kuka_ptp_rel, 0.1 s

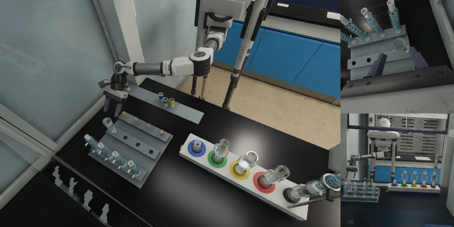R joints -13 99 98 85 124 72 -81, 907 -274 176, 70 1 -71, 1 -100 0, 62. Torso joints 655. Base. Camera 1169 265 862, -47 -32 -82, -51 86 -4

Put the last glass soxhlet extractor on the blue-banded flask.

PTP_REL {A1 0.19, A2 -0.06, A3 0.02, A4 -0.19, A5 0.03, A6 0.02, A7 0.00}
